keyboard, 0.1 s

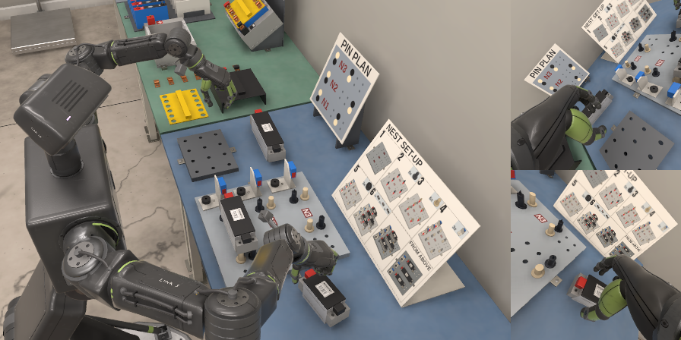R 136 1086 782, -1 100 0, 87 1 49, 78, tips 15 0 124, 24 93 125, 6 93 125, -10 40 66, -21 39 59. L -114 954 1303, 1 100 -1, -100 1 4, 34, tips 15 -23 124, 24 -72 125, 6 -71 125, -10 -40 66, -21 -39 59. Base. Camera 1174, 0 69 73, 100 0 0

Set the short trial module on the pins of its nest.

R> d8 f4 s8 q1 x1
